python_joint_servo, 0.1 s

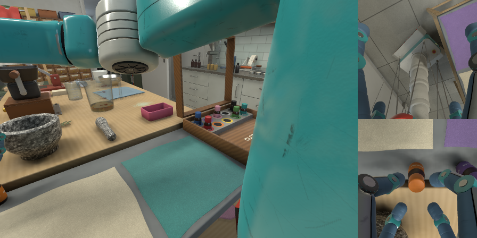R joints 71 19 -55 58 66 -92 23, 557 -91 953, 1 2 -100, 91 42 1, 42, tips 0 -28 124, 28 0 124, 0 27 123, -28 0 123. L joints 92 93 -69 129 -66 93 57, 323 327 1169, 0 1 -100, 100 -1 0, 126, tips 0 73 123, 73 0 123, 0 -73 123, -73 0 123. Torso joints 523. Base. Head -60 24. Camera 123 -80 1151, 46 -79 -41, -86 -51 0
right.servo_j([1.232, 0.326, -0.964, 1.017, 1.159, -1.607, 0.395])
right.gripper.move(0.042)
right.move_thumb(0.000, -0.028, 0.124)
right.move_index(0.028, 0.000, 0.124)
right.move_middle(0.000, 0.027, 0.123)
right.move_ring(-0.028, 0.000, 0.123)
left.servo_j([1.598, 1.617, -1.204, 2.260, -1.156, 1.617, 0.997])
left.gripper.move(0.126)
left.move_thumb(0.000, 0.073, 0.123)
left.move_index(0.073, 0.000, 0.123)
left.move_middle(0.000, -0.073, 0.123)
left.move_ring(-0.073, 0.000, 0.123)
torso.move(0.523)
base.move(0.000, 0.000, 0.000)
head.move(-1.041, 0.420)

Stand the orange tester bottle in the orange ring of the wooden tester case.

right.servo_j([1.209, 0.313, -0.974, 0.994, 1.143, -1.576, 0.382])
right.move_thumb(0.000, -0.028, 0.123)
right.move_index(0.028, 0.000, 0.123)
right.move_middle(0.000, 0.028, 0.123)
right.move_ring(-0.027, 0.000, 0.123)
